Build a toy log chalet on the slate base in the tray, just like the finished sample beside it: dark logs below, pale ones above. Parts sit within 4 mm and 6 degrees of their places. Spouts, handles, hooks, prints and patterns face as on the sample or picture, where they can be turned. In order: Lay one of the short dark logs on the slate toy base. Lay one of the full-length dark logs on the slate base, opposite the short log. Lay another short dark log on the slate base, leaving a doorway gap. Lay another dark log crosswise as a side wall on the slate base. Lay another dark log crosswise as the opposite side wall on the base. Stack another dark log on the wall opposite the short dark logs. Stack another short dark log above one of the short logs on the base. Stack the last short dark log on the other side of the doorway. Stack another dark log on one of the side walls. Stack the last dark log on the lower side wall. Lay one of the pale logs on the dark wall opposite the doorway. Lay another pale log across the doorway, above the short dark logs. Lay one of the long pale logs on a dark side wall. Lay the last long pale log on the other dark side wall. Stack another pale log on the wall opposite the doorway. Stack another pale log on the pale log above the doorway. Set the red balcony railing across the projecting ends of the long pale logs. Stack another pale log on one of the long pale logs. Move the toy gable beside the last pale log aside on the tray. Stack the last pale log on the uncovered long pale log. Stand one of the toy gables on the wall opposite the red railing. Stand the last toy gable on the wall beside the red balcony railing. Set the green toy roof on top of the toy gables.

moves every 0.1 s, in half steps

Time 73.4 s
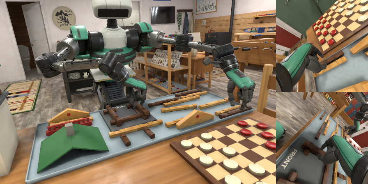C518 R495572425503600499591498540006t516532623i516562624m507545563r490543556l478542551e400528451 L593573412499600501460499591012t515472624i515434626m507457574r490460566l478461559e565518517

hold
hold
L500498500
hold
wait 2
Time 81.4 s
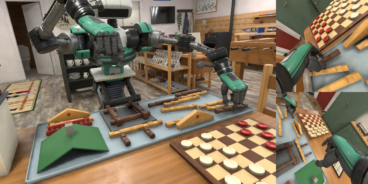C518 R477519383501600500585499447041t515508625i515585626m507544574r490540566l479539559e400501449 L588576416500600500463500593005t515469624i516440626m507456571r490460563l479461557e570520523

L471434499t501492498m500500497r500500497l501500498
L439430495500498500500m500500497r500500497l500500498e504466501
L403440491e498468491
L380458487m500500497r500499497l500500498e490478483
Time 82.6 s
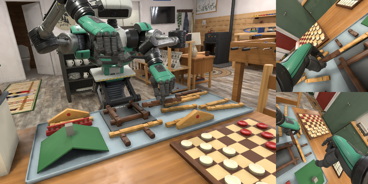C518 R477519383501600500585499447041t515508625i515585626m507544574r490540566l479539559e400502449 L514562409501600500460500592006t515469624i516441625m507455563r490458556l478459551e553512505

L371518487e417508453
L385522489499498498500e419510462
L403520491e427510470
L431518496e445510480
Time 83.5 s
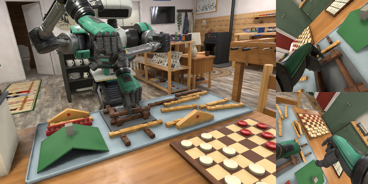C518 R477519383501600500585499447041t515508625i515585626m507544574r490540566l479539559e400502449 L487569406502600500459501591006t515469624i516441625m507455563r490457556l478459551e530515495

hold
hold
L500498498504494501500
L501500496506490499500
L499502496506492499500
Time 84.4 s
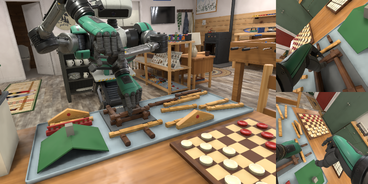C518 R477519383501600500585499447041t515508625i515585626m507544574r490540566l479539559e400502449 L487570405502600504454498589006t516468624i515440626m507455563r490457556l478459551e527515494

L500506500
L500506500
L500508500
hold
hold
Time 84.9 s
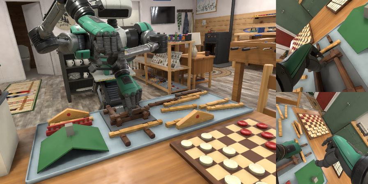C518 R477519383501600500585499447041t515508625i515585626m507544574r490540566l479539559e400502449 L487570405502600504454498589006t516469624i516440626m507455563r490457556l478459551e527516494

hold
L500500502
L500496502
L500492500
L500488500
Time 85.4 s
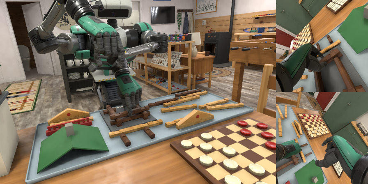C518 R477519383501600500585499447041t515508625i515585626m507544574r490540566l479539559e400502449 L487570405502600504454497589006t516468624i515440626m507455563r490457556l478459551e527515494

L500488502
L500494502
Lt500491497
hold
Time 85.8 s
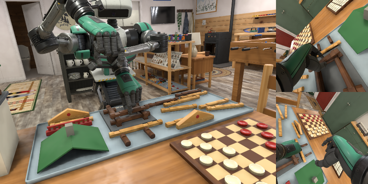C518 R477519383501600500585499447041t515508625i515585626m507544574r490540566l479539559e400502449 L487568406502600504454497589006t516468624i515440626m507455563r490457556l478459551e527515494

hold
L500500500500508498500
L500502500500516498500
L500504502500514498500
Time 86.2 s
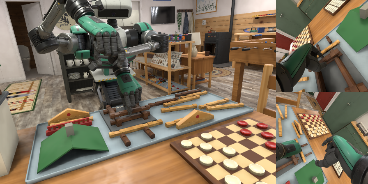C518 R477519383501600500585499447041t515508625i515585626m507544574r490540566l479539559e400502449 L487569405503600504461498592006t516468624i515440626m507455563r490457556l478459551e528515494

L500504502
L500506500
L500508500
L500506502
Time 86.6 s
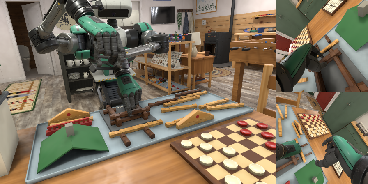C518 R477519383501600500585499447041t515508625i515585626m507544574r490540566l479539559e400502449 L487570405504600504462498592006t516468624i515440626m507455563r490457556l478459551e528516494

L500504502
L502504500
Lt500492498i502510497
L500500500
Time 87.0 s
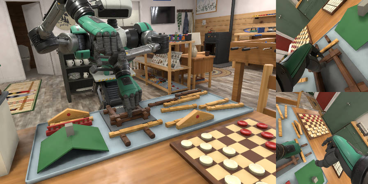C518 R477519383501600500585499447041t515508625i515585626m507544574r490540566l479539559e400502449 L487571405504600504462498592006t516468624i516440626m507455563r490457556l478459551e529516494

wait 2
Lt500496499i501505499
Lt500499500i499500500
Lt500501500i500499500
Lt500502500i500499500
Lt500502500i500498500
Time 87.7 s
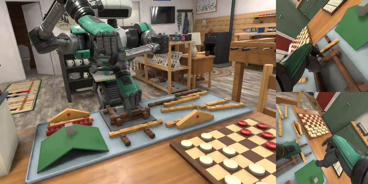C518 R477519383501600500585499447041t515508625i515585626m507544574r490540566l479539559e400502449 L487571405504600504462498592008t516470624i516438626m507455563r490457556l478459551e528516494

Lt500503500i500497500
Lt500503500i499495500m500500501r500501501l500500501
Lt500501500m500501505r500502504l500500503
Li500498499m500501504r500501503l500501503
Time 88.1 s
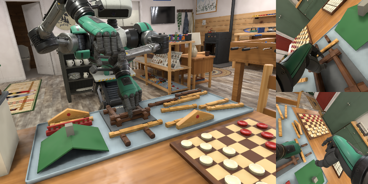C518 R477519383501600500585499447041t515508625i515585626m507544574r490540566l479539559e400502449 L487571405504600504462498592013t515473624i515434626m507455564r490457557l478459552e528516494

Li500500499m499501507r500501506l501502505
R500504500500502500500 Ll501501503
R502514499500506500500 L500496500m500500505r500500503l500500503
R506536493500512500500e494508501 L503490503r500500502l500500502
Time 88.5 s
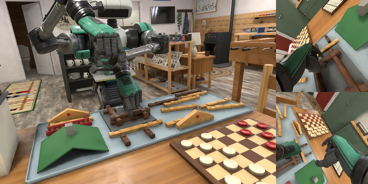C518 R478520383501600500584499446041t515508625i515585626m507544574r490540566l479539559e400502449 L487571405504600504462498592013t515473624i515433625m506457572r490459563l478460557e528516494

R509560490500518500500e492518500 L507478506500502502500m500500502r500500502
R512582486500526500500e492530500 L522468518500508502500l501500501
R514598485500532500500e499532496 L545460536500516502500m500500501r500501501l501500501
R514604483500534500500 L570458552500524502500r500501501e610480545
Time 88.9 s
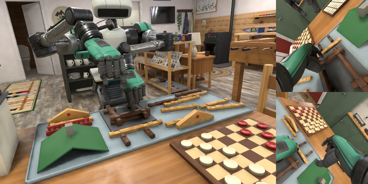C518 R480537379501600500573500431041t515508625i515585626m507544574r490540566l479539559e399507448 L492565409503600503468498595013t515473624i515433625m506457574r490459565l479460559e538514497

R516606483500534500500 L587462566501530504500e622482565
R516602483500534500500 L595468575501534504500
R514600483500534502500 L596472577501536504500
R512590484500530502500 L597478575501536502500
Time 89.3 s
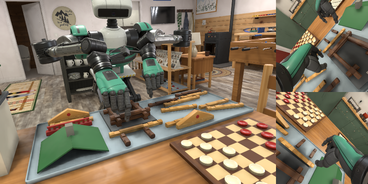C518 R483560375500600501553501415041t515508625i515585626m507544574r490540566l479539559e403515448 L511557424501600501491499600013t515473624i515433625m507457574r490460566l479460559e563512514

R511574488498524500500 L595482573500534502500e582498604
R508554492498518500500 L585486566500530502500e565496598
R503532495498512500500 L571488556501526502500
R500518498 L552494541501520502500
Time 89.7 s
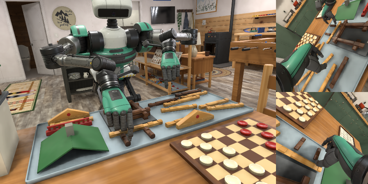C518 R485572373500600500541500409041t515508625i515585626m507544574r490540566l479539559e408519448 L528554437500600500511500599013t515473624i515433625m507457574r490460566l479460559e578511534

R500506498500502500500 L533496525500512502500
L517498514500506500500
hold
hold
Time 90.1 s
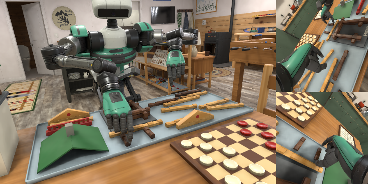C518 R485573373500600500539500408041t515508625i515585626m507544574r490540566l479539559e408520448 L534554442500600500519501598013t515473624i515433625m507457574r490460566l479460559e580512540

hold
hold
Rt501498500i500502500
R499502498
R499506496t500498500
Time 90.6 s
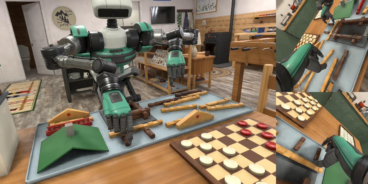C518 R485574373500600500539500408043t515507625i515587626m507544574r490540566l479539559e408520448 L534554442500600500519500598013t515473624i515433625m507457574r490460566l479460559e580512540

R500510498
R500510500
R500508500
R500506502
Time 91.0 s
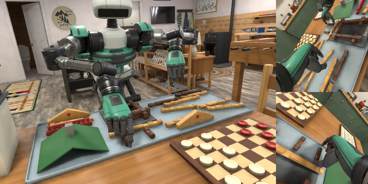C518 R485576372500600500539500408044t515506625i515587626m507544574r490540566l479539559e409521448 L534554442500600500519500598013t515473624i515433625m507457574r490460566l479460559e580512540

hold
R497500503
R497498505
R496498507
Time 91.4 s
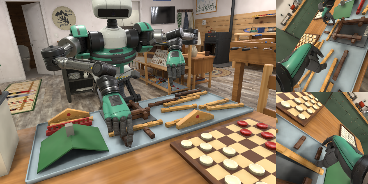C518 R484576373500600500539500408044t515507625i515587626m507544574r490540566l479539559e408521449 L534554442500600500519500598013t515473624i515433625m507457574r490460566l479460559e580512540

R496500507
R496500507
R497498503
R500498502
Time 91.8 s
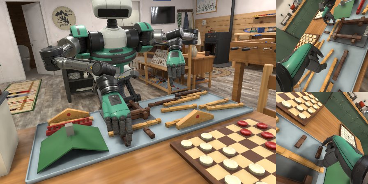C518 R484576374500600500539500408041t515509625i515587626m507544574r490540566l479539559e407521449 L534554442500600500519500598013t515473624i515433625m507457574r490460566l479460559e580512540

R500494500t500496500
R500488498
R500488498
R502492499
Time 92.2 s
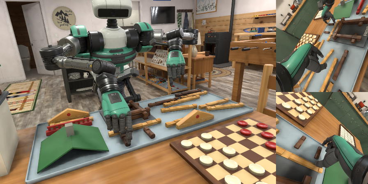C518 R484574374500600500539500408045t515505625i515587626m507544574r490540566l479539559e407520449 L534554442500600500519500598013t515473624i515433625m507457574r490460566l479460559e580512540

R500496498t500501500
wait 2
Ri500499500
Rt500503500i500497500
hold
Rt500503500
Ri500497500
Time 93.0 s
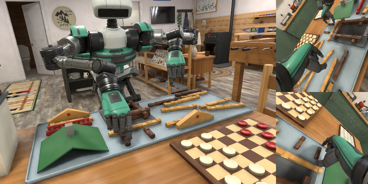C518 R484574374500600500539500408039t515509625i515583626m507544574r490540566l479539559e407520448 L534554442500600500519500598013t515473624i515433625m507457574r490460566l479460559e580512540

Rt500499500i500499500
Rt500501500i500498500
Rt500506500i500494500m500500499r500500499l500501499
Rt500499500i499500500m499500500r500500501l500501500
R500506500500500502500t500499500i500503500r500500501
